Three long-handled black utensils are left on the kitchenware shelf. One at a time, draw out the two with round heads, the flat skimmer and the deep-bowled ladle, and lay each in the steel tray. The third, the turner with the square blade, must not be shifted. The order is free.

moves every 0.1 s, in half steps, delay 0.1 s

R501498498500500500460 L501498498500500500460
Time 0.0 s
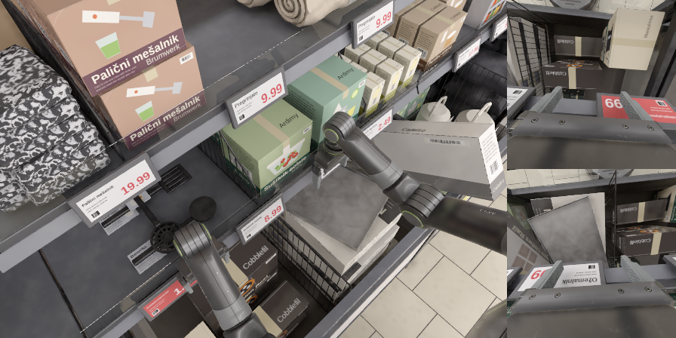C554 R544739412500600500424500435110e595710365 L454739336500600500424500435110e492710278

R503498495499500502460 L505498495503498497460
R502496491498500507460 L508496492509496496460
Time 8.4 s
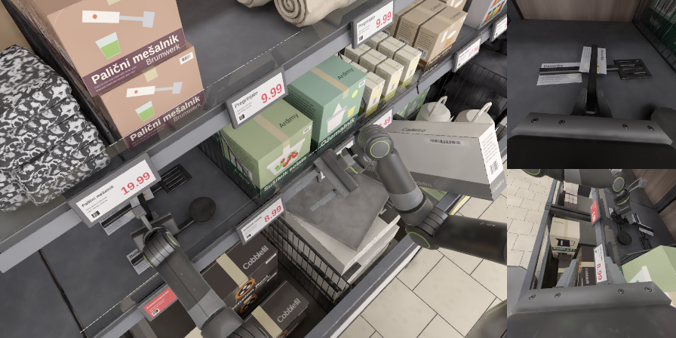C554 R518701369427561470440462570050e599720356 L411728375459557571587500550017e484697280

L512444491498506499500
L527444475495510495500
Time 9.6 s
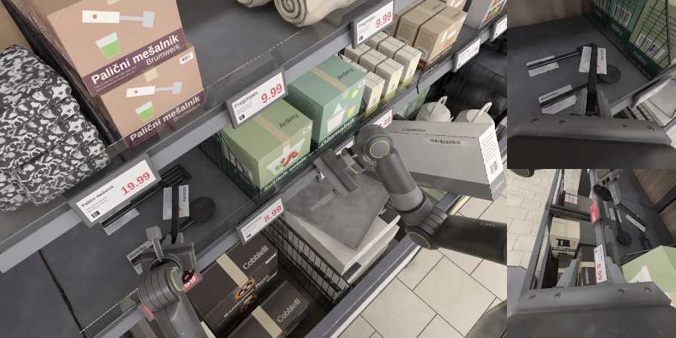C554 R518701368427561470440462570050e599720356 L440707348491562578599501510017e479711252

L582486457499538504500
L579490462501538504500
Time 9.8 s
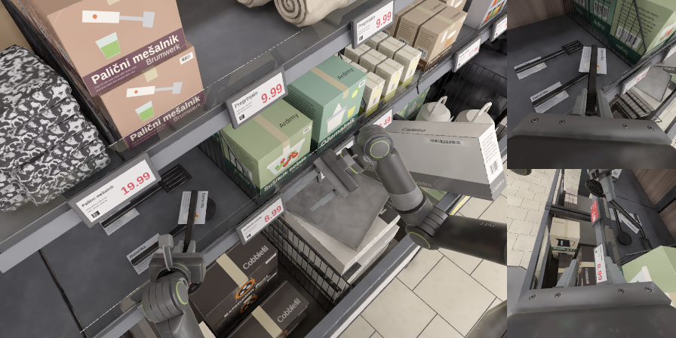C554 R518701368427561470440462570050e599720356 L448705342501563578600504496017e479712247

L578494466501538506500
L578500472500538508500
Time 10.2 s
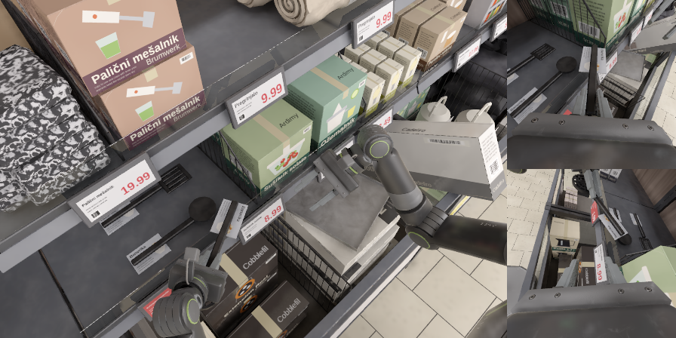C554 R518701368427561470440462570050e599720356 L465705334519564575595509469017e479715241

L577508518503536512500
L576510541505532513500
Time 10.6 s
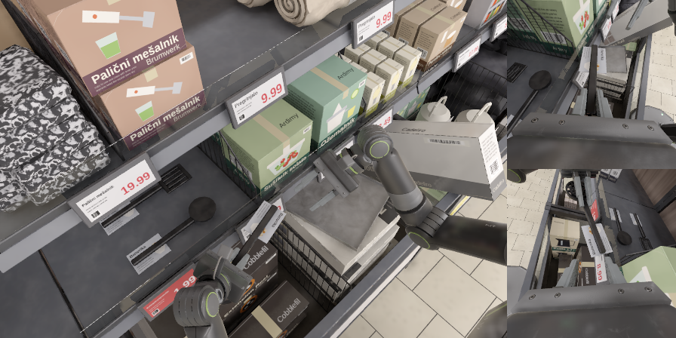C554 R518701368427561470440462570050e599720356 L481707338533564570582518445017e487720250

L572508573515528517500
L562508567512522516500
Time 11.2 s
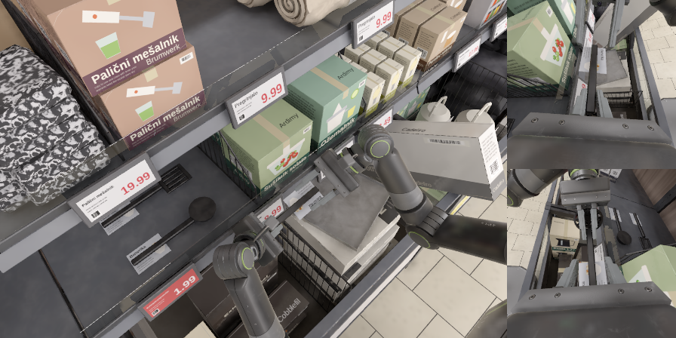C554 R518701369427561470440462570050e599720356 L501710358541561568561537430017e506724272

L502498500
hold
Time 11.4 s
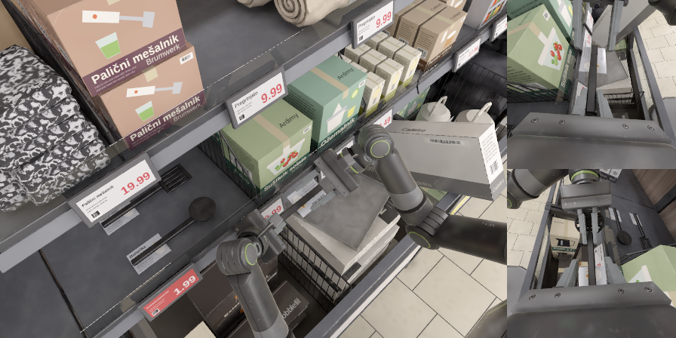C554 R518701369427561470440462570050e599720356 L502710360542561567560538429017e507723273

hold
R501498498
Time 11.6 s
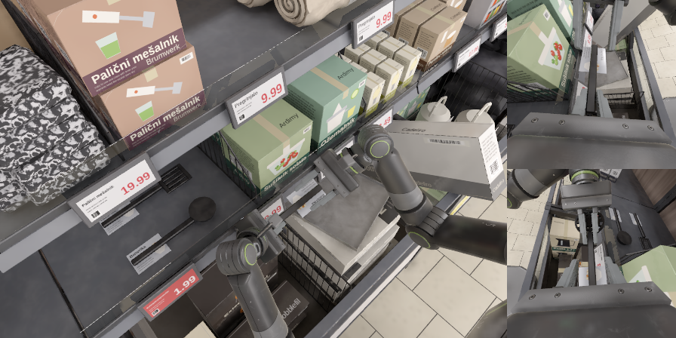C554 R518701369427561470440462570050e599720356 L502710360542561567560538429017e507723273

hold
L500498498
hold
L500498498
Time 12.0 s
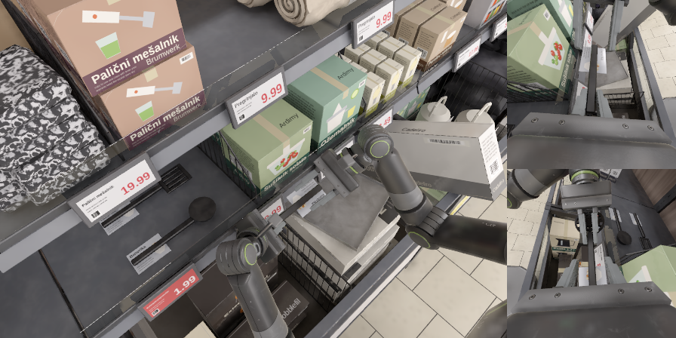C554 R518701369427561470440462570050e599720356 L502710360542561567560537429017e507723273

hold
hold
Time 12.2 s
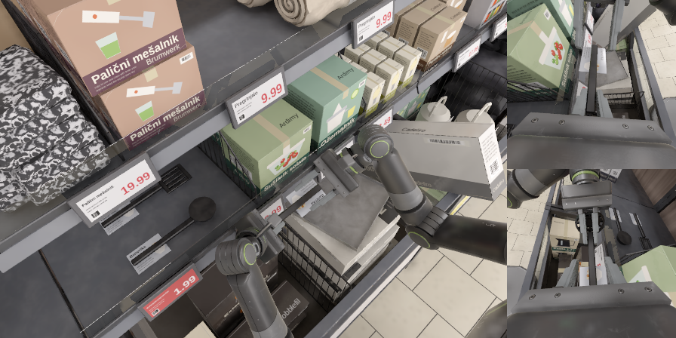C554 R518701369427561470440462570050e599720356 L502711360542561567560537429017e507723273

R491520498
R479540499
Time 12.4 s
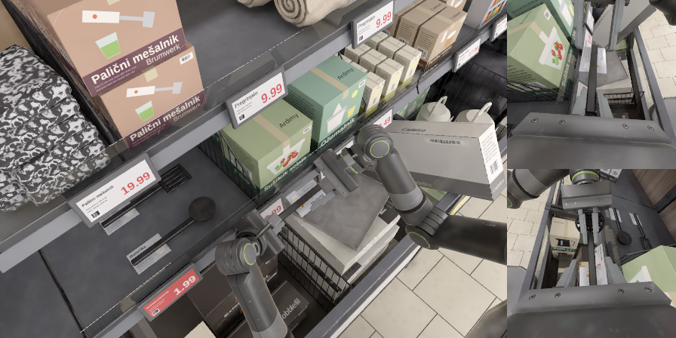C554 R518701369427561470440462570050e599720356 L502710360542561567560537429017e507723273

R477542500
R482538501
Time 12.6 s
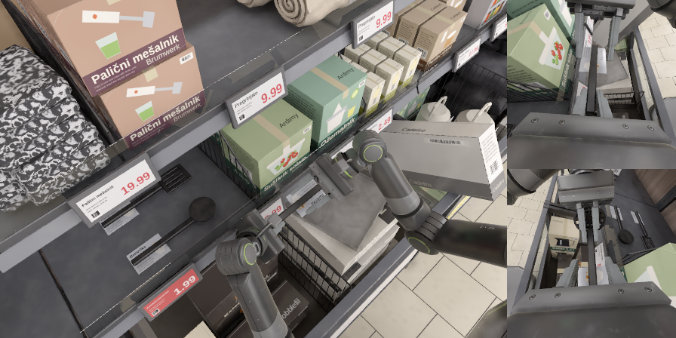C554 R515706369427561470440462570050e598722353 L502710360542561567560537429017e507723273

R486530501
R493522504
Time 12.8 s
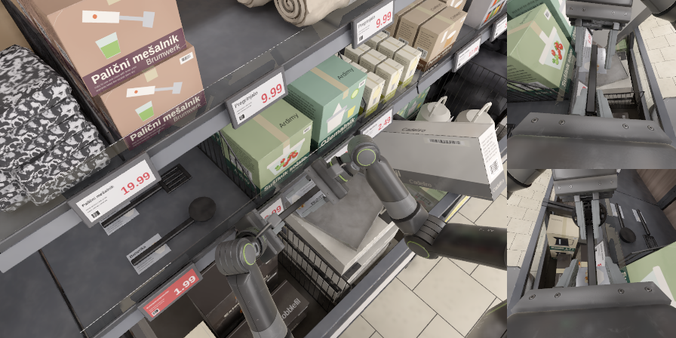C554 R513711369427561470440462570050e597723351 L501711360542561567560537429017e507723273

R499510502
hold
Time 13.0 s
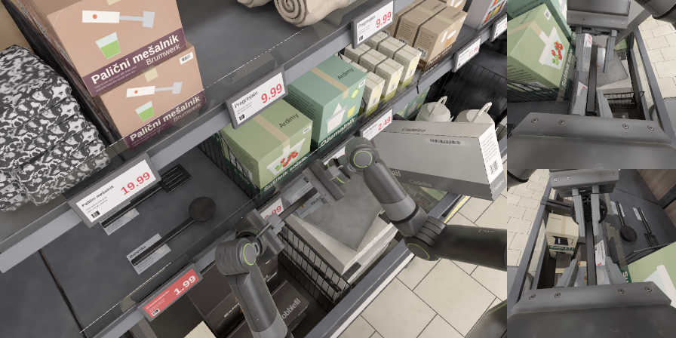C554 R512712370427561470440462570050e597724350 L501711360542561567560537429017e507723273

L503496497502500500500
hold
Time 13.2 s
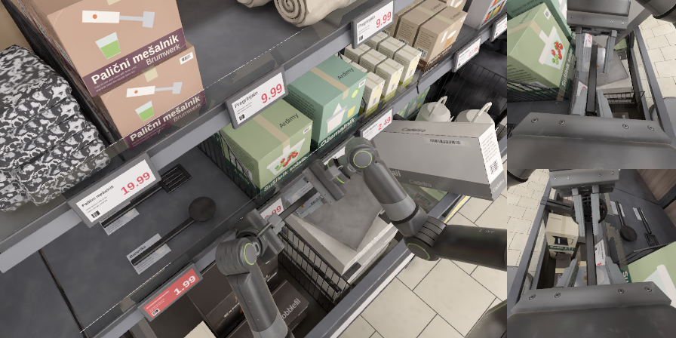C554 R512713370427561470440462570050e597724350 L502711360541561567560538429017e507723273

R501500498500502500460
R501500498500502500460
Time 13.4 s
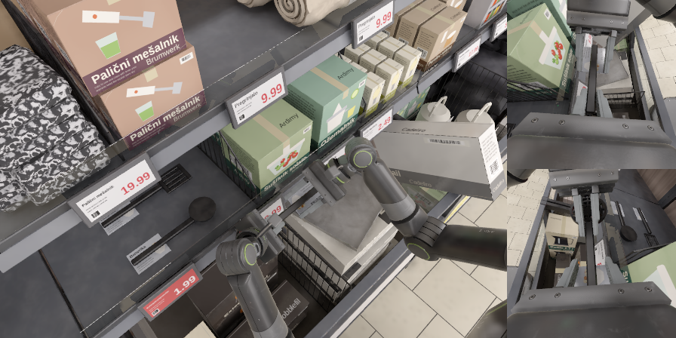C554 R512712370427561470440462570050e597724350 L502711360541561568560538430017e507723273

R501500498500500500460
hold
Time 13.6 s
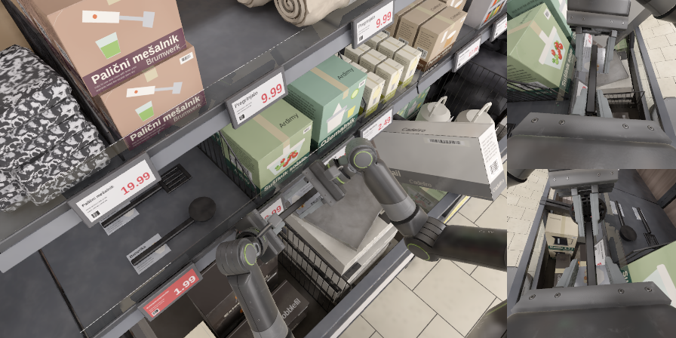C554 R512712370426561471440462571050e598724350 L502711360541561568560538429017e507723273

hold
R501500498500500500464
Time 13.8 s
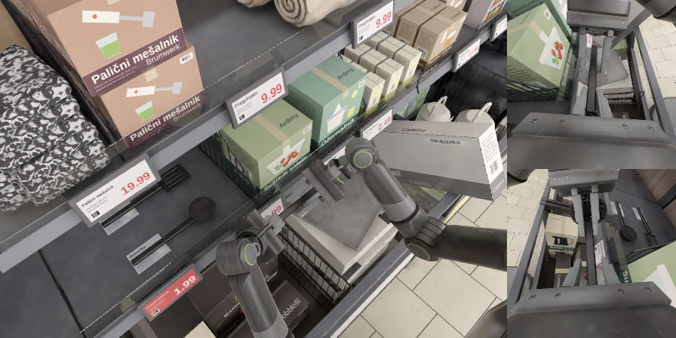C554 R512713370426561470440462571029e598724350 L502711360541561568560538429017e507723273

hold
hold
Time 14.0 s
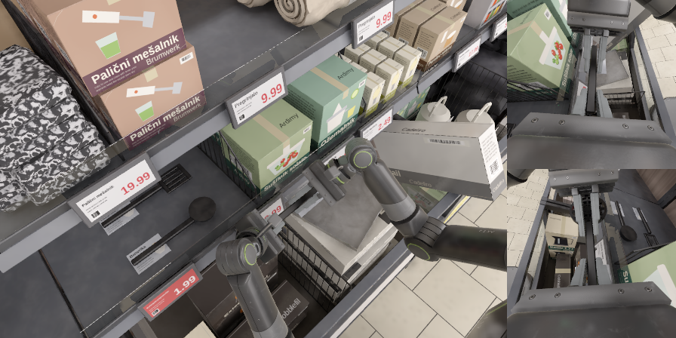C554 R512713370426561470440462571017e598724350 L502711360541561568560538430017e507723273

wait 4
L501498498502502500540
L501498498502502500540
L501498498500500500540
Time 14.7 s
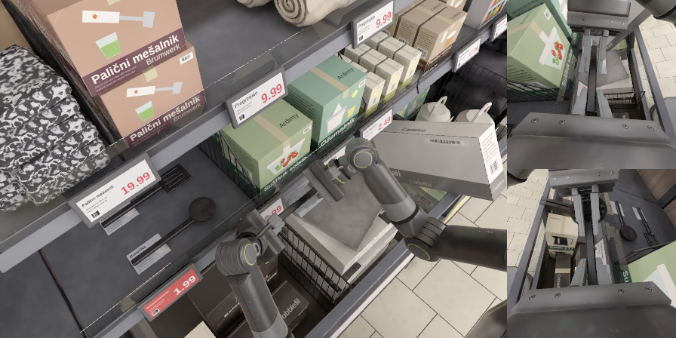C554 R512713370426561471440462571017e598724349 L501711360541561568560538429017e507723273

L503496497500500500540
L503498497500500500540
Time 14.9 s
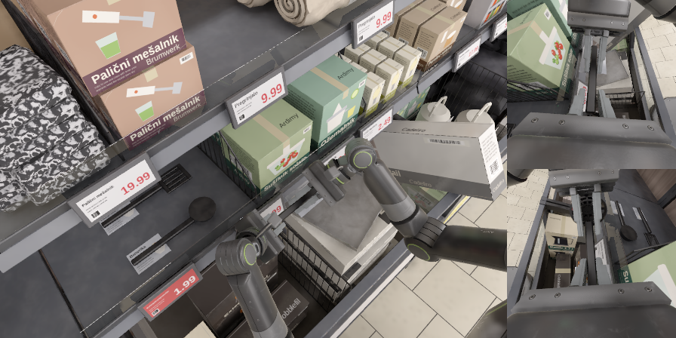C554 R512713370426561470440462571017e598724349 L501710360541561568560538429031e507723273

L501500498500500500540
L501500498500500500540
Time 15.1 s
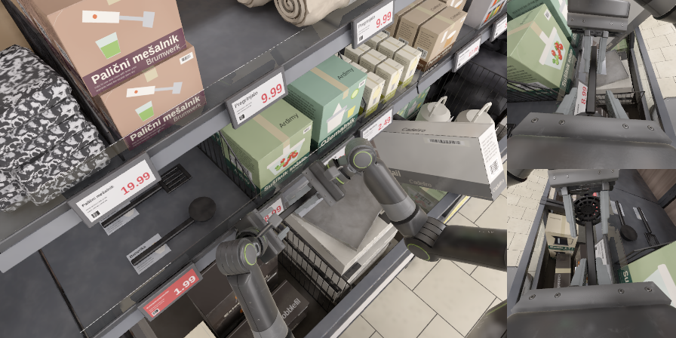C554 R512713370426561470440462571017e598724349 L502710360541561568560538429057e507723273

L501498498502500500540
L501498498502500500540
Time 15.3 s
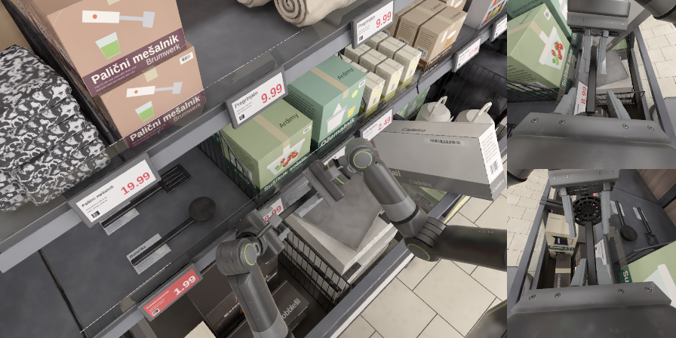C554 R512713370426561470440462571017e598724349 L502711360541561568560538429062e507723273

L501498498500500500540
hold
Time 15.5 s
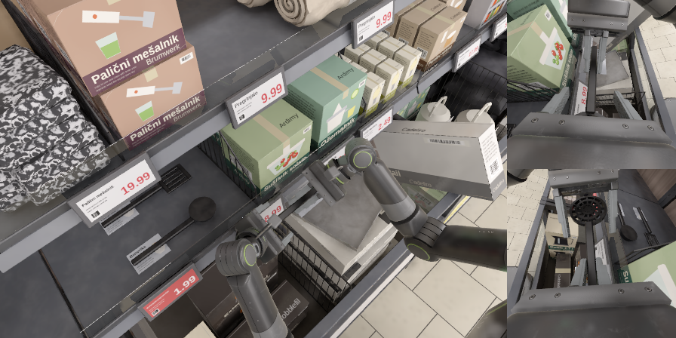C554 R512713370426561470440462571017e597724350 L502710360541560568560538430091e507724273

hold
hold
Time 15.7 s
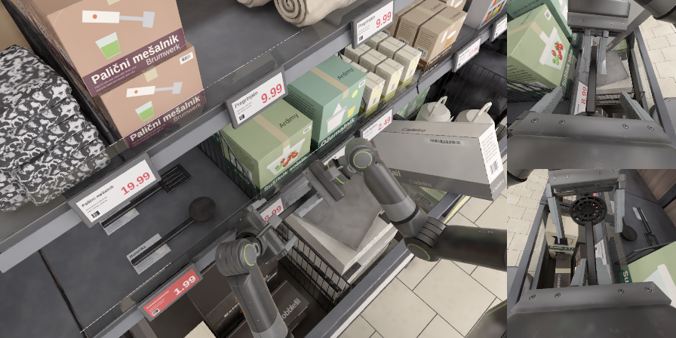C554 R512713370426561470440462571017e597724349 L501710360541561568560538430109e507723273

hold
R501504498 L505492495
R499518496 L508482492500500498500
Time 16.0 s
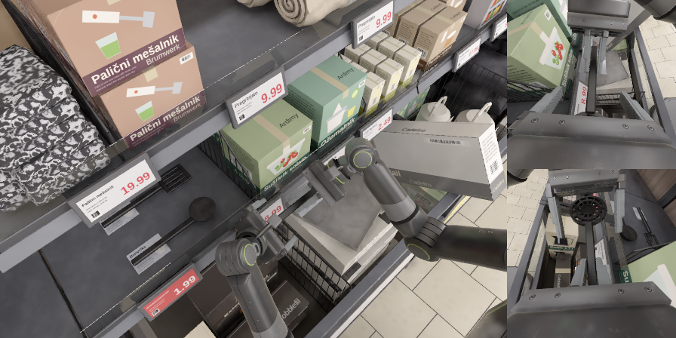C554 R512713370426561470440462571017e597724349 L502710360541561568560538430109e507723273

R506540492498502499500 L508468490500502502500
R524560488495504497500 L501456487503504512500
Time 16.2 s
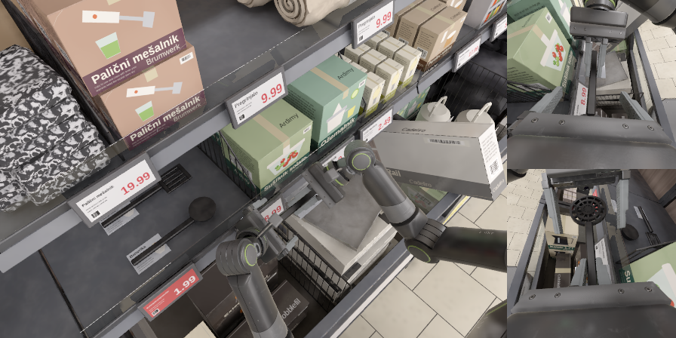C554 R512716370427561470440463571017e598725349 L502708359542560568560537429109e506723273

R543572489492508494500 L492456492507506519500
R559580496489510490500 L482466501509508527500
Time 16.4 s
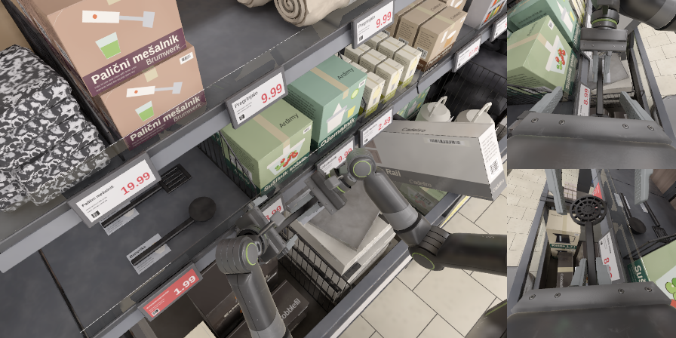C554 R515724368427562470441465573017e601728345 L502703358540562568556542429109e505721274

R567580504487512491500 L473478509510508532500
R568580510485516491500 L468488514511510534500
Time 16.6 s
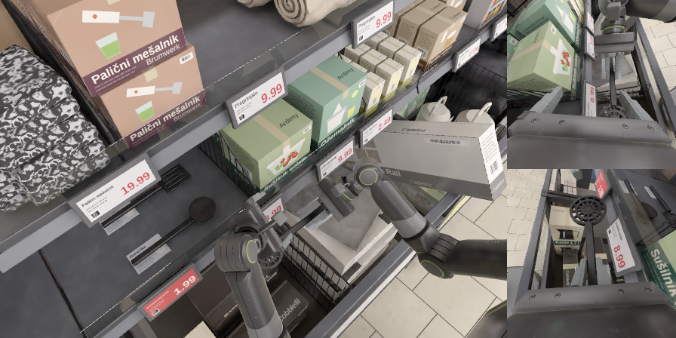C554 R521733368428563471443471577017e607732341 L499700359535563569549551429109e502719276

R567580514485518489500 L467492515511510534500
R566578518485520491500 L467494515511510534500
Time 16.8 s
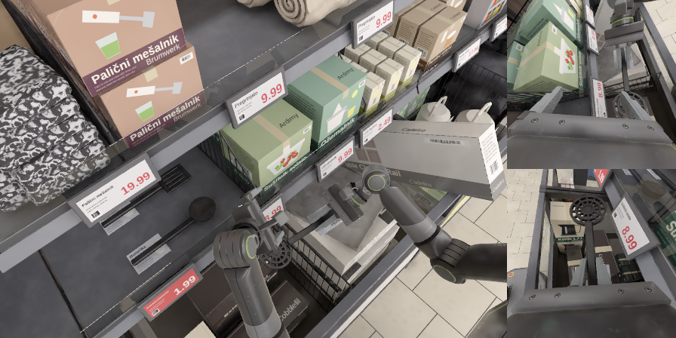C554 R529742370428564472448478582017e615736339 L495699361529564571539559430109e501718277

R564574525488522493500 L465496515509510535500
R560572532488526493500 L465496515509510535500
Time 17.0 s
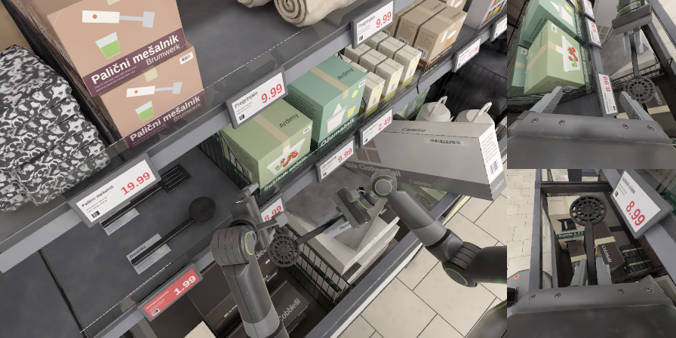C554 R536751372428565474454484587017e623738337 L491699363524565572528567431109e500716277

R553564538491530496500 L465498515509510535500
R545554547493532498500 L463500516507510535500
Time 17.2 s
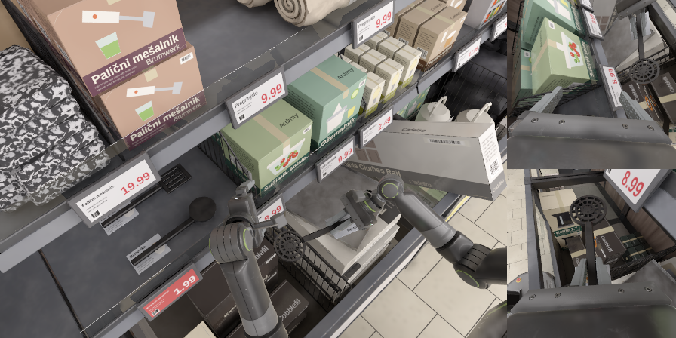C554 R542759376427565479463489592017e630739336 L487698365518565574515572432109e500715278

R535544551494534500500 L463498516504510534500
R530538554496536501500 L462498514502510534500
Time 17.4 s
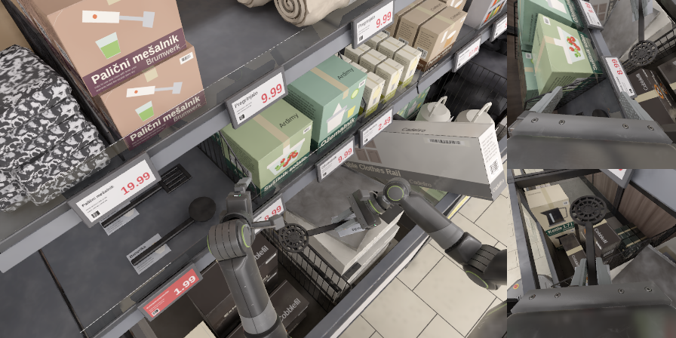C554 R547764382426565486475492596017e636739336 L483698367512566574503575434109e499714279

R529534557496536501500 L462500514501510535500
R527532557496536501500 L462500514501510535500
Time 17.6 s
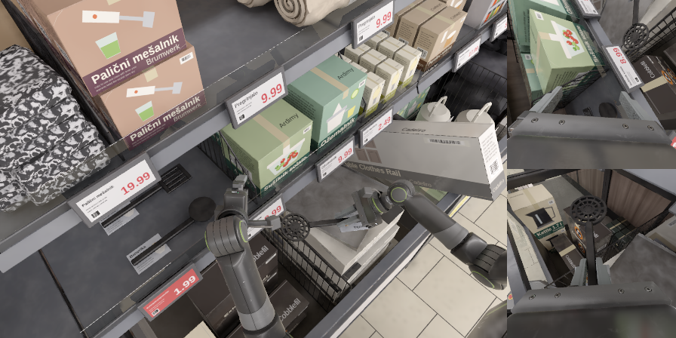C554 R550769388424565496489493599017e640739335 L479699369506566574490575434109e499713280

R527530559498536500500 L465500515499510535500
R527528559500536500500 L464502513495510536500
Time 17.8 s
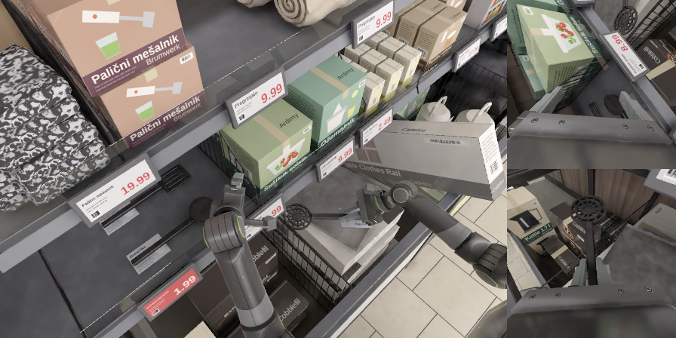C554 R553773395424565505502495600017e642738336 L475699371500567574477572435109e498712281

R527528559500536500500 L464502513492512535500
R528530561498536500500 L464502513492512533500
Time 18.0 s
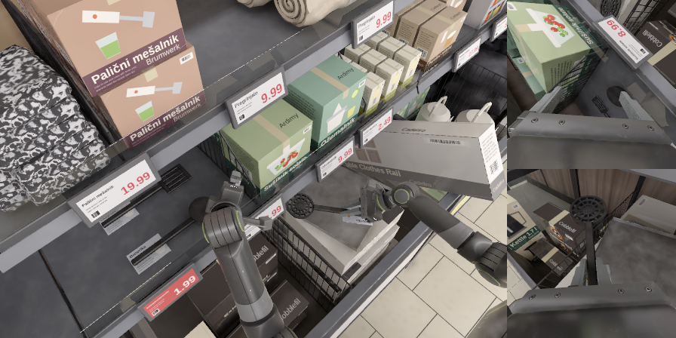C554 R556776402425565515516495599017e644738336 L471699373494568573465567435109e498710283

R528532561498536500500 L464506511490510533500
R528532563500536498500 L464506511485510533500
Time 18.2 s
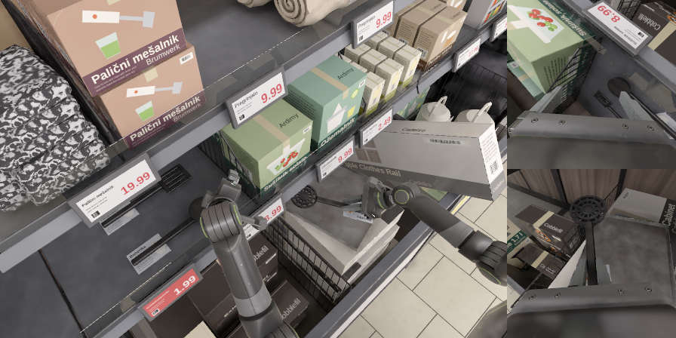C554 R560780409428565525530497595017e644738337 L466700375489570571453559434109e498708284

R530534563499536496500 L465508509481512530500
R531538564497536497500 L465510509481512530500
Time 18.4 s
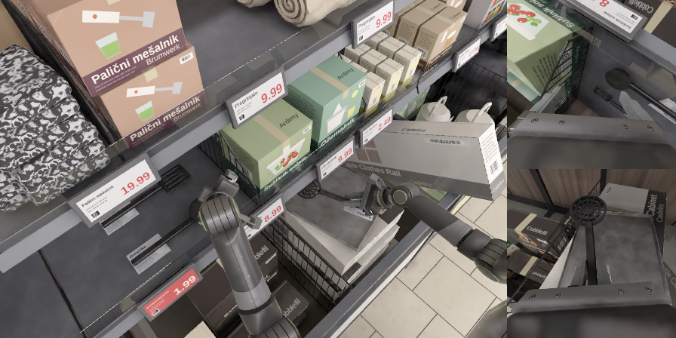C554 R563784416433566534543497590017e644737339 L462701376483572567444549433109e498706286

R529544567495534495500 L467514506478510528500
R530550569494532493500 L467518506476508527500
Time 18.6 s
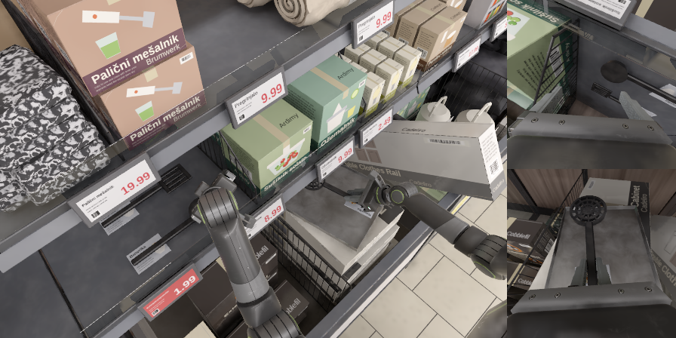C554 R566789424439567542555498584017e642736341 L458702378478575562436536433109e497703289

R523552560494526493500 L468524506475508523500
R514550546492518494500 L470532505474510521500
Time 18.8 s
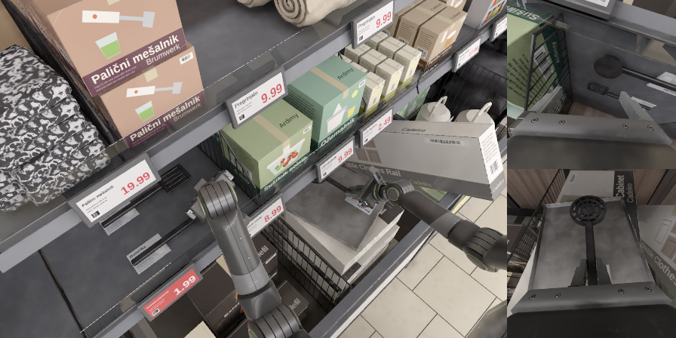C554 R570795432445570547564499577017e638735345 L455705379472579555431523432109e498701291

R505538530495510495500 L472540505478508518500
R501522514497504497500 L478548503483506515500
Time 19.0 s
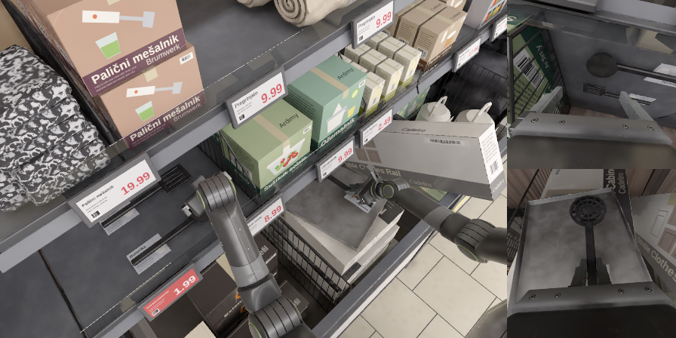C554 R571801437449572547568500573017e633732351 L451709380468581549427511433109e498698294

R501510504 L485542500488504511500
L493530496493502506500
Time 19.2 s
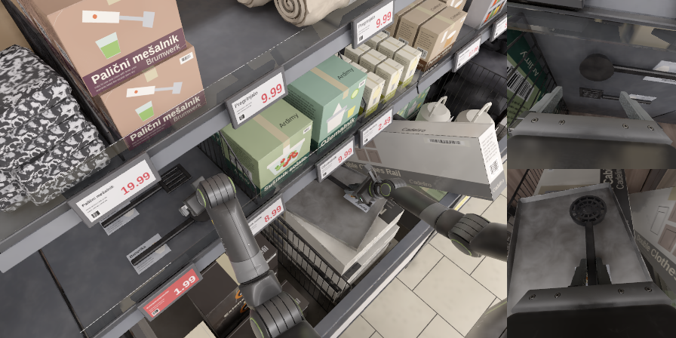C554 R571803439451573547569500573017e630730353 L449715381465582544425503434109e499697295

R501496496500500500500 L497518497
hold
